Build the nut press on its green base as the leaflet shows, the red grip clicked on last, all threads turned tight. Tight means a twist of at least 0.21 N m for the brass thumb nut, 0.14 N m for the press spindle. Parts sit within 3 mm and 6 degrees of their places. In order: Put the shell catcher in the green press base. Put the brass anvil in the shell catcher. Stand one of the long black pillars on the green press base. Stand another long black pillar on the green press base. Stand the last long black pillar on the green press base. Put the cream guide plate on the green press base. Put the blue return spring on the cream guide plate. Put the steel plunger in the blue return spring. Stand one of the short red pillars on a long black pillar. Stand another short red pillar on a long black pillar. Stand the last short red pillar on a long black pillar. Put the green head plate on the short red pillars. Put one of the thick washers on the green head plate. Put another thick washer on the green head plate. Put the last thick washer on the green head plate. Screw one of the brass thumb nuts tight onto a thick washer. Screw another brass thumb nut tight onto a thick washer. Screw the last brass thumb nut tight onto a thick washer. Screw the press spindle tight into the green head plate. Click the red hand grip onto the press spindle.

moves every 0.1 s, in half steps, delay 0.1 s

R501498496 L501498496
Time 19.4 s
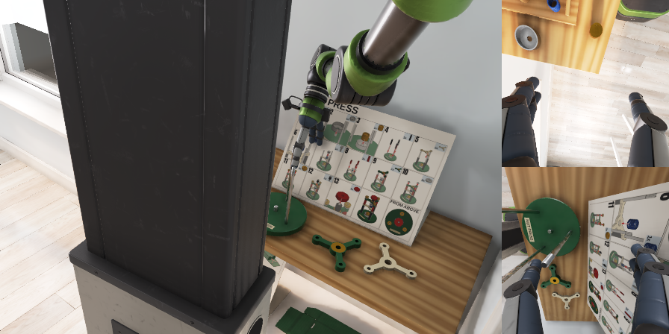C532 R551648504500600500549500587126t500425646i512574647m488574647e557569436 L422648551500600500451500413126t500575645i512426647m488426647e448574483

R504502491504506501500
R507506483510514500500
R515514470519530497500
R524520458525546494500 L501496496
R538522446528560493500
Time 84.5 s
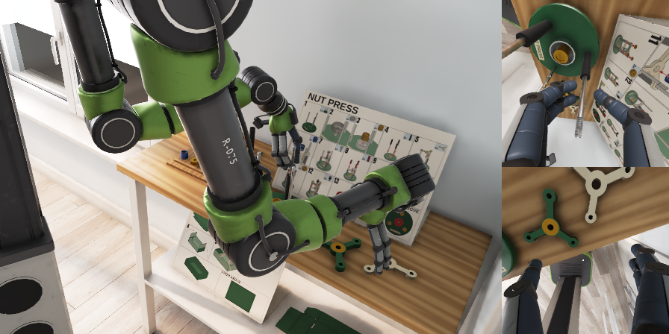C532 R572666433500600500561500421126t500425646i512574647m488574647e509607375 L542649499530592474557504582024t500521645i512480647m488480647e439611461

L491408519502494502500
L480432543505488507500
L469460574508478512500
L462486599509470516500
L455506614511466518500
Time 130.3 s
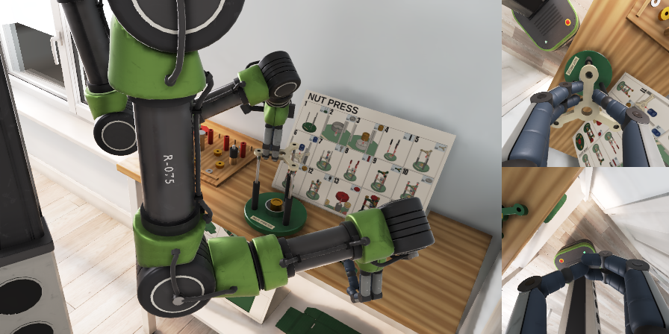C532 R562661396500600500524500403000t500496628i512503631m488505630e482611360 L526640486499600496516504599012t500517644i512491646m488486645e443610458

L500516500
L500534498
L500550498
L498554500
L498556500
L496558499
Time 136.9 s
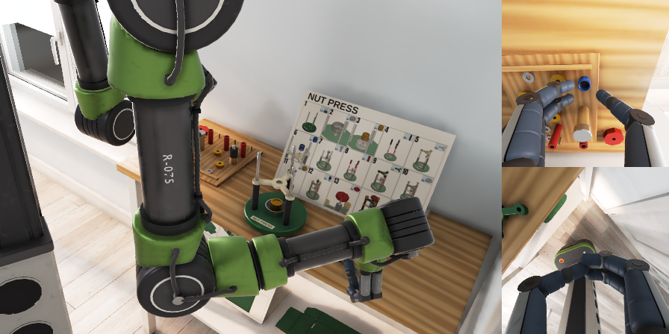C532 R562661396500600500524500403000t500496628i512503631m488505630e482611360 L465674552500600500426500567031t500525645i512476647m488476647e434611465

hold
hold
L500498498
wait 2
L498510498i500501500m500501500
L498522498
L498536498
L498542500
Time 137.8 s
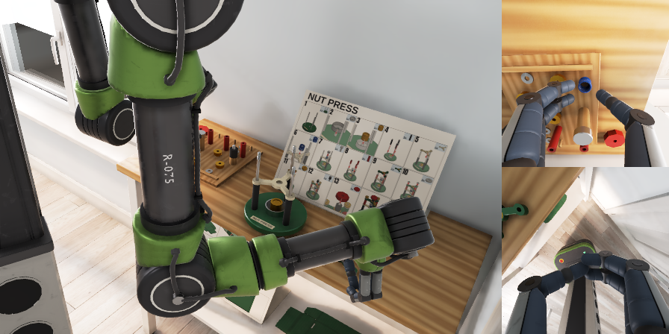C532 R562661396500600500524500403000t500496628i512503631m488505630e482611360 L465677552500600500426500567031t500525645i512477646m488477647e434611466

L498538500
L498528498
L498516498
hold
hold
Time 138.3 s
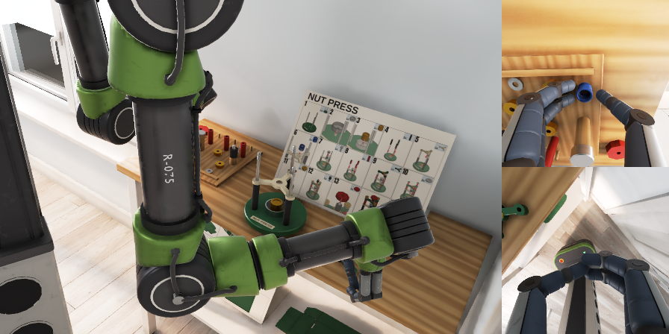C532 R562661396500600500524500403000t500496628i512503631m488505630e482611360 L465682552500600500426500567031t500525645i512477646m488477647e435611466

hold
Lt500499500m500501500
Lt500495500i500505500m500505500
hold
Lt500495500i500505500m500505500
Lt500495500i500505500m500505500
Lt500495500i500505500m500505500
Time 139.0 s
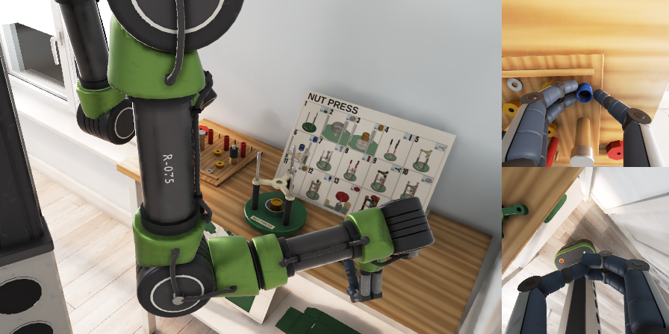C532 R562661396500600500524500403000t500496628i512503631m488505630e482611360 L465683552500600500426500567022t500520645i512481646m488482647e435611466

Lt500498500i500505500m500505500
Lt500498499i500501499m500502499
Lt500495497i500503498m500504498
Lt500491496i500505497m500505497
Lt500491497i500506498m500506498
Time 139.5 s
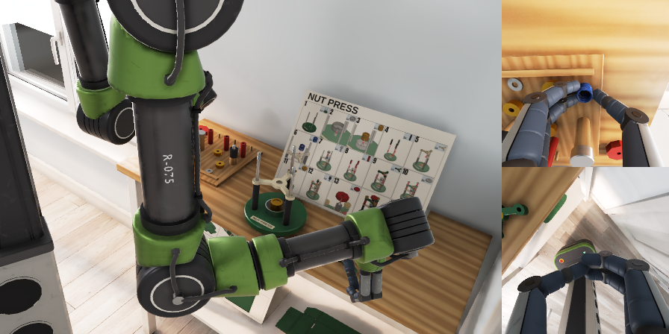C532 R562661396500600500524500403000t500496628i512503631m488505630e482611360 L465683552500600500426500567017t500518645i512484646m488484647e435611466

L500486498m500506498
L501468496t500493498
L513442484500506500500m500507498
L530422469500514500500
L552410450500524500500
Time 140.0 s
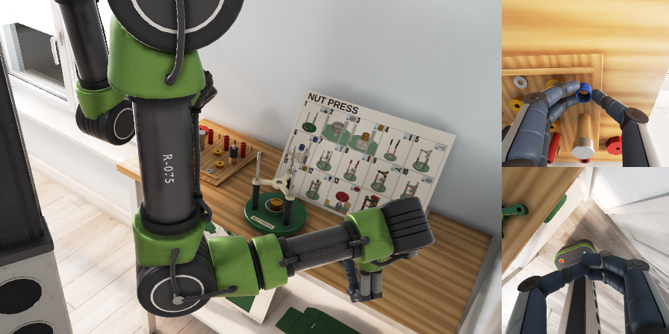C532 R562661396500600500524500403000t500496628i512503631m488505630e482611360 L465679551500600500426500567015t500516645i512484646m488484646e434611465

L566410435500532500500
L577416422500536500500
L584422417500538500500
L586428414498540500500
L589432412498542500500
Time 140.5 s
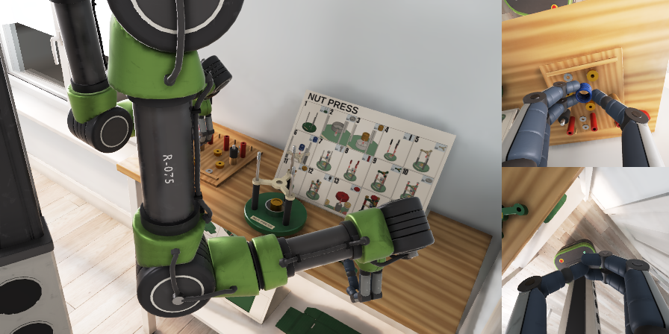C532 R562661396500600500524500403000t500496628i512503631m488505630e482611360 L479661538500600501442499581015t500516645i512484646m488484647e432611459

L589434412498542500500
L591436411498542500500
L591436411498542500500
L591436411498542500500
L591438411498544500500
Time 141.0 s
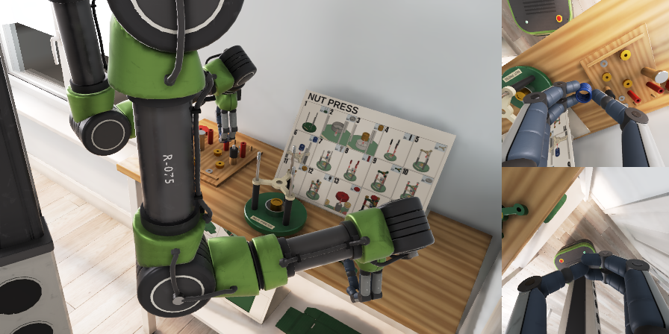C532 R562661396500600500524500403000t500496628i512503631m488505630e482611360 L500646519499600501471499596015t500516645i512484646m488484647e433611459

L593438411498544498500
L591442409498544498500
L593444409500542498500
L591450409500542500500
L591456411500542500500
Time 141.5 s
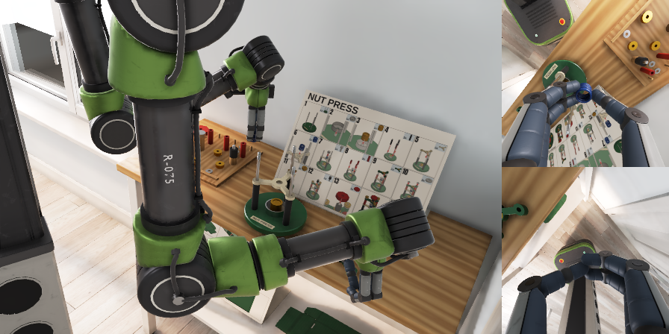C532 R562661396500600500524500403000t500496628i512503631m488505630e482611360 L517635502500600501499499600015t500516645i512484646m488484647e440611460

L579476423498538500500
L560502439498530500500
L537530462498518500500
L518550481
L503564492
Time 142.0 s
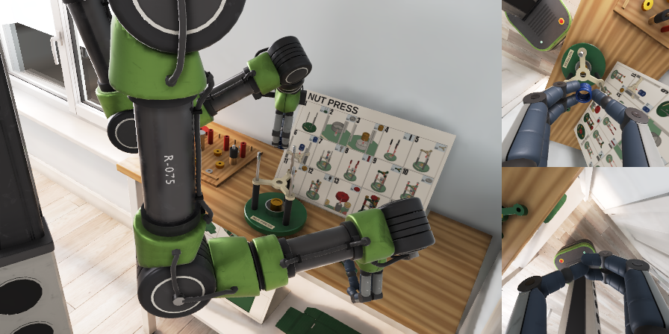C532 R563661396500600500524500403000t500496628i512503631m488505630e482611360 L533632487499600501524500597015t500516645i512484646m488484647e449609459

L498570498
L498564500
L498554502
L498536502500500498500
L496520499
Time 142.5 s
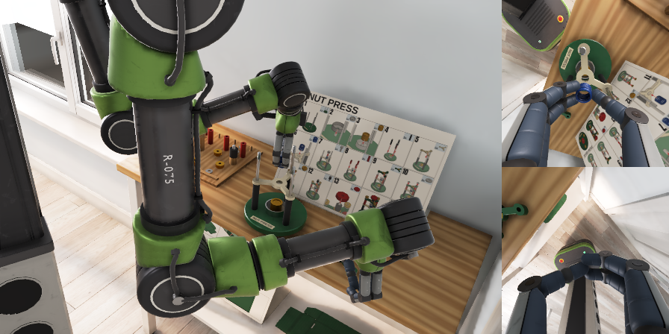C532 R562661396500600500524500403000t500496628i512503631m488505630e482611360 L533646487499600500525500597015t500516645i512484646m488484647e446610458

L498506500
hold
hold
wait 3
L498512500498500500500
L496524501496500499500
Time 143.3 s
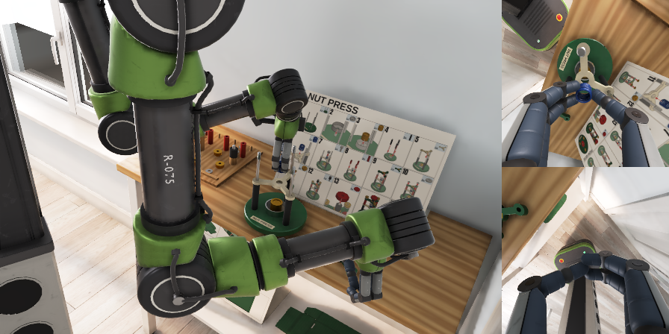C532 R562661396500600500524500403000t500496628i512503631m488505630e482611360 L533648487500600500525500597015t500516645i512484646m488484647e445610458

L496538501494500499500
L497542504492500499500
L498538502
L498530502
L496518499
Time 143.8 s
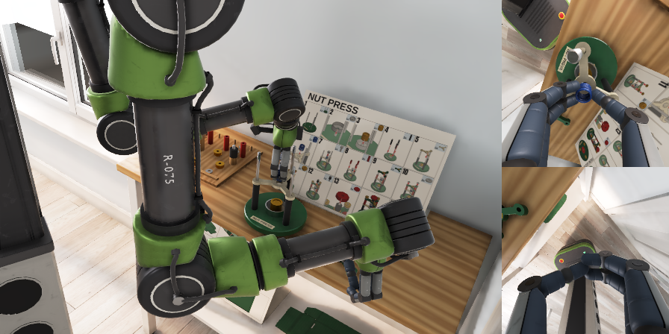C532 R562661396500600500524500403000t500496628i512503631m488505630e482611360 L533655487500600496525504597015t500516645i512484646m488484647e444610458

hold
hold
L498500500
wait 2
Lt500496499i500504499m500505498
Lt500499500i500501500m500502500
Lt500501500i500499500m500499500
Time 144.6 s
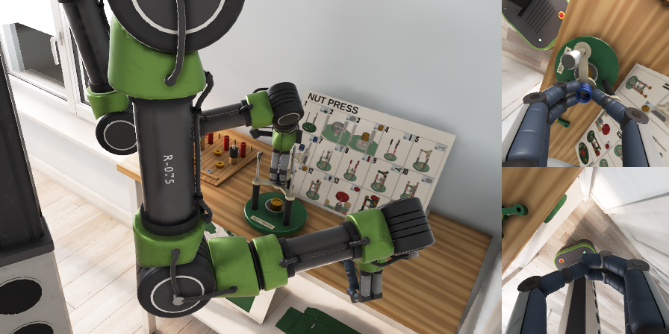C532 R562661396500600500524500403000t500496628i512503631m488505630e482611360 L533657487500600496525504597016t500517645i512484646m488484647e444610458

Lt500502500i500498500m500497500
Lt500503500i500496500m500496500
Lt500504500i500495500m500495500
Lt500509500i500491500m500490500
Lm500492500
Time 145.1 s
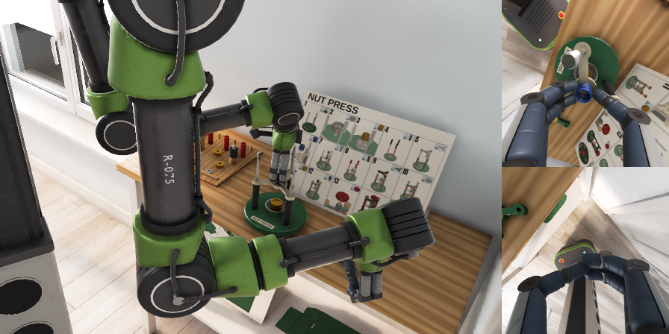C532 R562661396500600500524500403000t500496628i512503631m488505630e482611360 L533657487500600496525504597025t500521645i512479647m488479647e444610458

Lt500506500
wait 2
L498498500
L498494500
L498476500
L498452500
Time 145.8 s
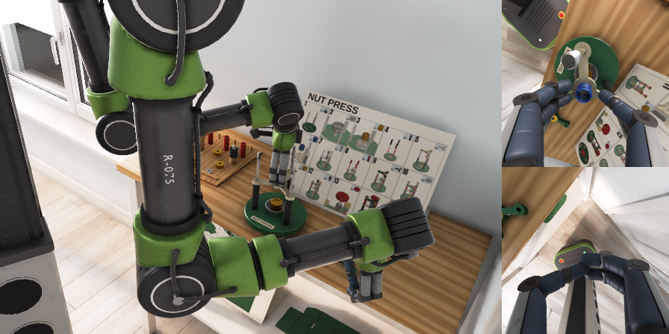C532 R562661396500600500524500403000t500496628i512503631m488505630e482611360 L533657487500600496525504597039t500528645i512473647m488473647e444610458

L498422500
L496404499498500500500
L495400505
L487412516500496500500
L468436543500486500500
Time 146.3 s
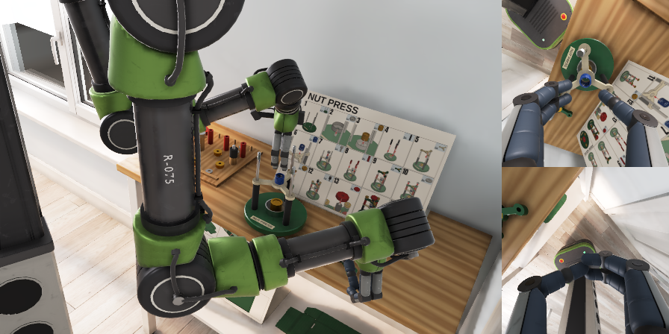C532 R562661396500600500524500403000t500496628i512503631m488505630e482611360 L533642487501600495525504597039t500528645i512473647m488472647e446610459

L449462570502478500500
Ri500500499 L433486594502470502500
L422502608502466502500
L417514613502464502500
L417520613502464500500
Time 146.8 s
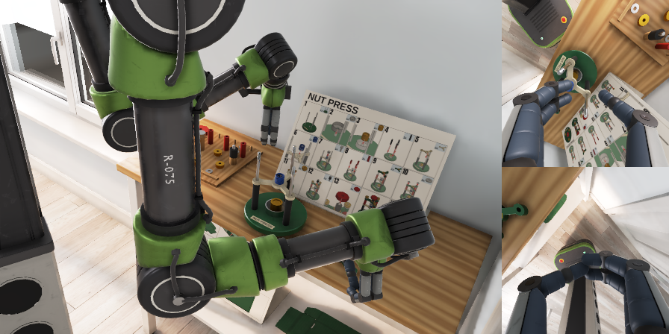C532 R562661396500600501524500403000t500496628i512504630m488505630e482611360 L523635501501600496510504599039t500528645i512473647m488472647e445610461

Ri500499500 L417526611502464500500
L417528611504464501500
L417530611504464501500
L417532611504464503500
L417534611504464503500
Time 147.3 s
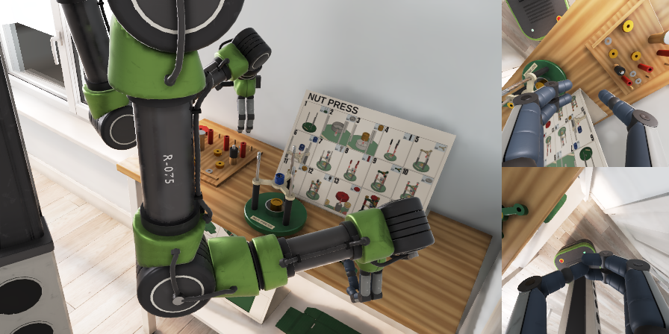C532 R562661396500600501524500403000t500496628i512504631m488505630e482611360 L507640525502600497484503599039t500528645i512473647m488472647e440610463

L417534611504464503500
L418536609504464501500
L418540607504466503500
L420544606504466503500
L423550602504468503500
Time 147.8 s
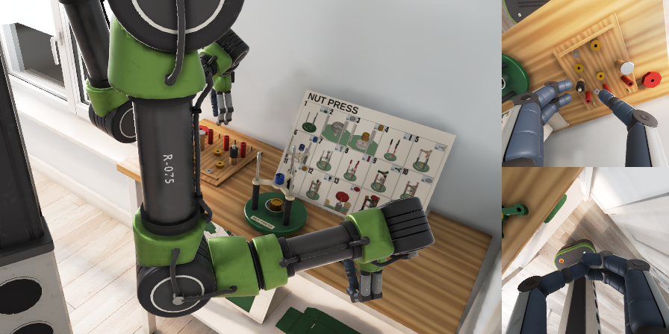C532 R562661396500600500524500403000t500496628i512504631m488505630e482611360 L490647548501600499459502591039t500528645i512473647m488472647e440610469

Ri500499499 L432558587502472500500
L447562570502478500500
L466558543502486500500
L482546521
L493526505
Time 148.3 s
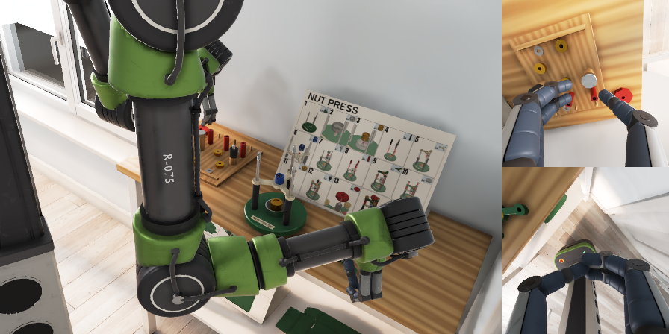C532 R562661397500600500524500403000t500496628i512504630m488505630e482611360 L477659565500600499443501582039t500528645i512473647m488472647e442608477

L498510500502498500500
hold
hold
hold
L498510498
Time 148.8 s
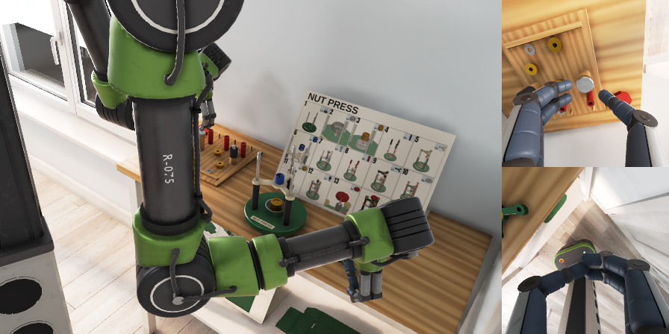C532 R562661396500600500524500403000t500496628i512504630m488505630e482611360 L476663566500600500442500581039t500528645i512473647m488472647e442608478

L498524498
L498538498
L500542500
L500538500
L498528500
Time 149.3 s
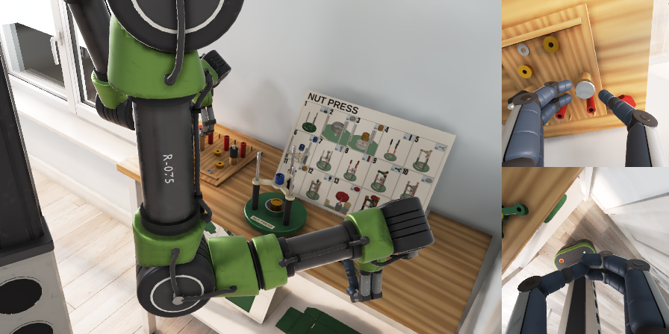C532 R562661396500600500524500403000t500496628i512504630m488505630e482611360 L476669566500600500442500581039t500528645i512473647m488472647e442608478

L498516498
hold
hold
hold
Lt500498500i500502500m500503500
Lt500496500i500505500m500506500
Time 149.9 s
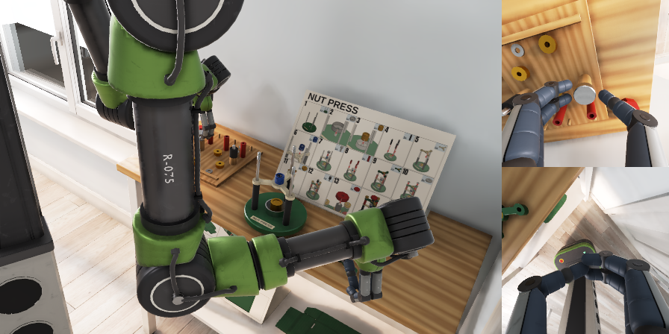C532 R562661396500600500524500403000t500496628i512504630m488505630e482611360 L476672566500600500442500581039t500528645i512473647m488472647e442608478

Lt500496500
Lt500496500i500505500m500506500
Lt500496500i500505500m500506500
Lt500496500i500505500m500506500
Lt500501500i500505500m500501499
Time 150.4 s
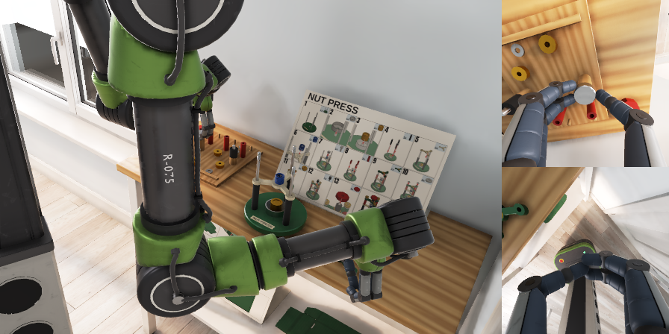C532 R562661396500600500524500403000t500496628i512504630m488505630e482611360 L476672566500600500442500581027t500523645i512479647m488480647e442608478

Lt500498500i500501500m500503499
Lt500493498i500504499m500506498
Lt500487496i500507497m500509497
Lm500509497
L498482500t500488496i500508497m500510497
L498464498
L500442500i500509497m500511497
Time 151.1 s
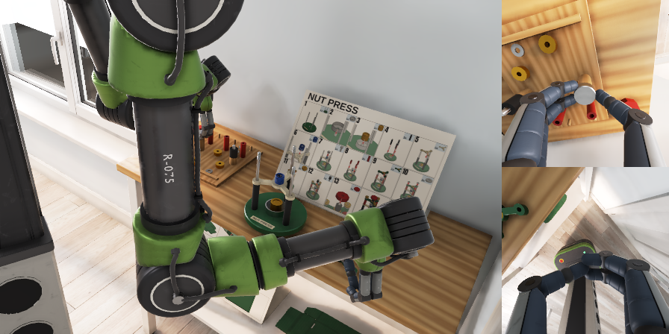C532 R562661396500600500524500403000t500496628i512504630m488505630e482611360 L476671566500600500442500581024t500522645i512481646m488481647e442608478

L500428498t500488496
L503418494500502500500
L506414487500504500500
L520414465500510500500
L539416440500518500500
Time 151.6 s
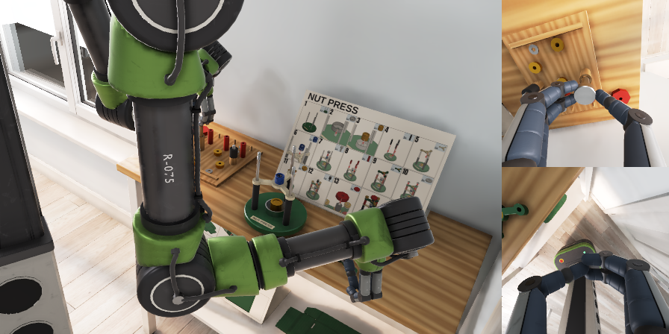C532 R562661396500600500524500403000t500496628i512504630m488505630e482611360 L477658565500600500442500582023t500521645i512481646m488481647e442608477

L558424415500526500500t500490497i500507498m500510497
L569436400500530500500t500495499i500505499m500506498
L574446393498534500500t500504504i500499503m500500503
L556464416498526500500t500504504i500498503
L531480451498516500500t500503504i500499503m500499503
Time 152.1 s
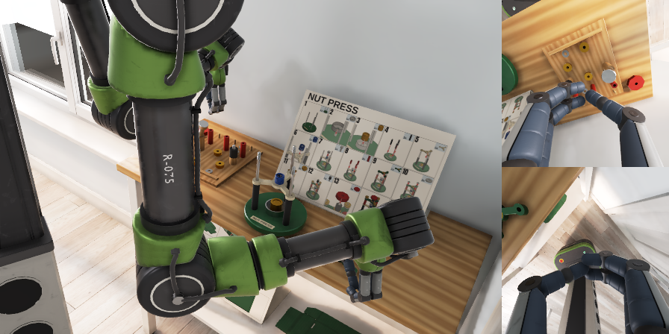C532 R562661396500600500524500403000t500496628i512504630m488505630e482611360 L488643550500600501457499590000t500509642i512491644m488493644e441610470

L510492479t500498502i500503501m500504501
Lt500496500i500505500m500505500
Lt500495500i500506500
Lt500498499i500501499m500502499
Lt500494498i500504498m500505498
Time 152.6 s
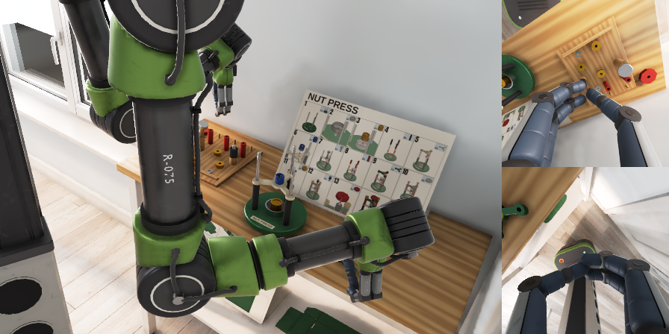C532 R562661396500600500524500403000t500496628i512504630m488505630e482611360 L492640543500600500464500593000t500509646i512492647m488495647e441610468

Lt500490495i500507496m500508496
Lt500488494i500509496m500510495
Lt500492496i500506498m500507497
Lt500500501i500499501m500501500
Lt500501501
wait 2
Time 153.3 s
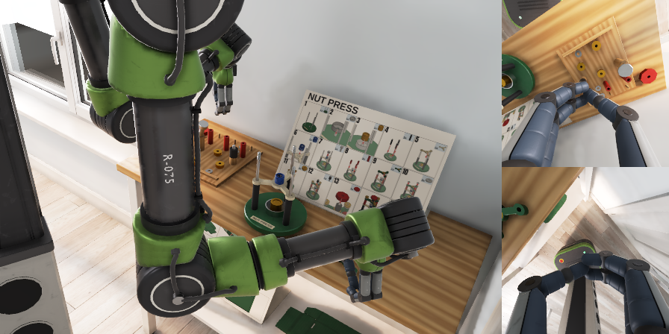C532 R562661396500600500524500403000t500496628i512504630m488505630e482611360 L492640543500600500463500593000t500506645i512495646m488497646e441610468

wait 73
L490506508506496503500i500499501m500500499
L482514523513492506500t500507501i500492501m500493501
L468526541522488514500t500516501i500484501m500482501
L460536554527484517500t500520501i500481501m500482501
L455540561531482520500i500485500m500483500
L457540559531482520500
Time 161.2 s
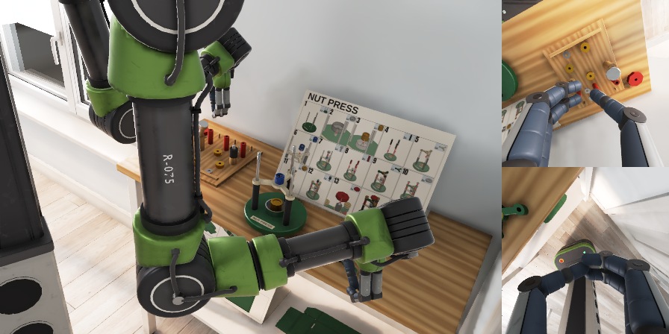C532 R562661396500600500524500403000t500496628i512504630m488505630e482611360 L488644549494599509458489590018t500519646i512483647m488484647e440610468

L465530549525486517500
L474522534518490513500
L484510520
hold
hold
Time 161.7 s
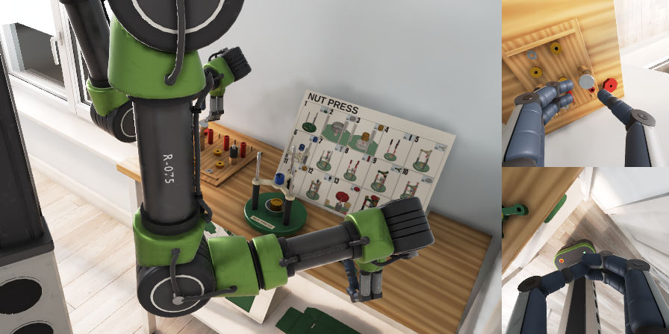C532 R562661396500600500524500403000t500496628i512504630m488505630e482611360 L482650559481595524452470583035t500527646i512474646m488474647e441610469

L498500498
hold
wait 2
L496512501502500500500
L493524505
L490536508
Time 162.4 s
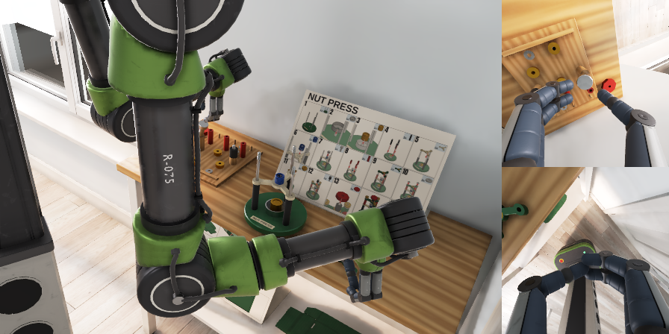C532 R562661396500600500524500403000t500496628i512504630m488505630e482611360 L481651560481595524452469582035t500527646i512474646m488474647e441610469

L490538510
L492538511
L490536508
L493532507
L493526505
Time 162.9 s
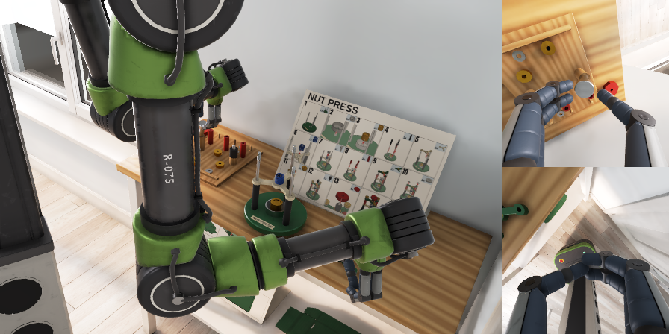C532 R562661396500600500524500403000t500496628i512504630m488505630e482611360 L480659562481595525452469582035t500527646i512474646m488474647e441610469

L495516503
hold
hold
hold
Lt500497500i500502500m500503500
Lt500494500i500505500m500505500
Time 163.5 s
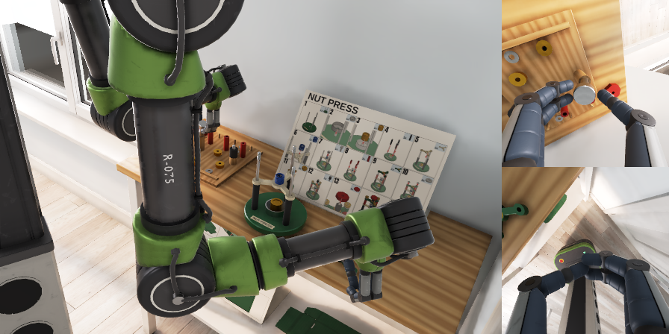C532 R562661396500600500524500403000t500496628i512504630m488505630e482611360 L479662563481595525452469582035t500527646i512474646m488474647e441610470

Lm500505500
Lt500494500i500505500m500505500
Lt500499500i500505500m500505500
L498500498i500505500m500505500
Lt500495498i500501499m500502499
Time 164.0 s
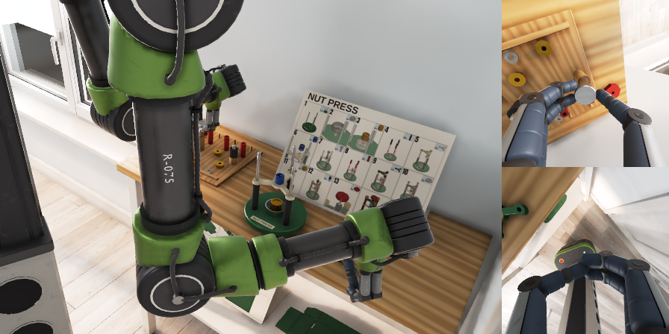C532 R562661396500600500524500403000t500496628i512504630m488505630e482611360 L479662563481595525452469582026t500523647i512480647m488480647e441610470

Lt500485495i500506498m500507497
Lt500477491i500511496m500512495
Lt500475489i500515494m500516494
Lt500477490
L500488498i500516494m500517494
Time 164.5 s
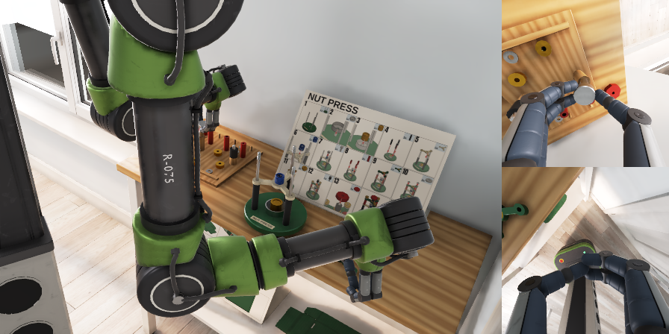C532 R562661396500600500524500403000t500496628i512504630m488505630e482611360 L479662563481595525452469582022t500520645i512481646m488481646e441610470

L498476498t500479491
L498464498
L498460498
L498466500
L500478500
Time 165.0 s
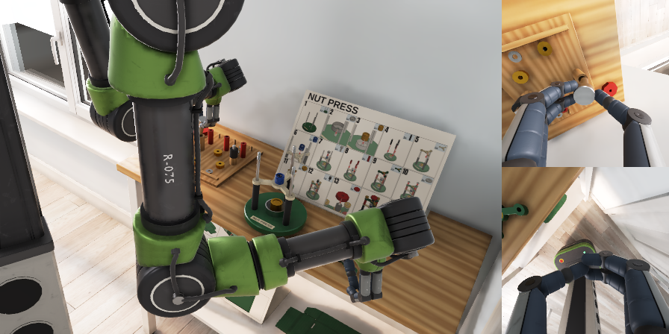C532 R562661396500600500524500403000t500496628i512504630m488505630e482611360 L479657562481595525452469582022t500520645i512481646m488481647e441610469

hold
hold
hold
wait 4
L507492483500504500500
L520484467498508498500
